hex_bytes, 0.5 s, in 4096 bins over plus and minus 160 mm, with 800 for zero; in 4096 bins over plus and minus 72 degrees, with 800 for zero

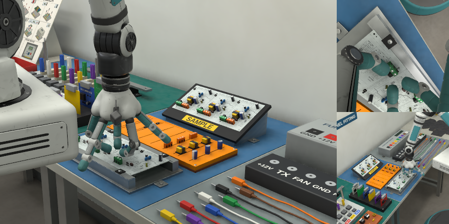R -109 449 1002, 0 100 0, -66 0 75, 26, tips 0 -21 133, 113 -37 129, 12 17 133, -13 17 132, -112 -37 130. Base. Camera 488, 0 33 94, 100 -1 0

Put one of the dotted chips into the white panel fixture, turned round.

7AB8367D97FD7F47B9D6F80080E7FF80080080080080080080D7FE801800800800800800800
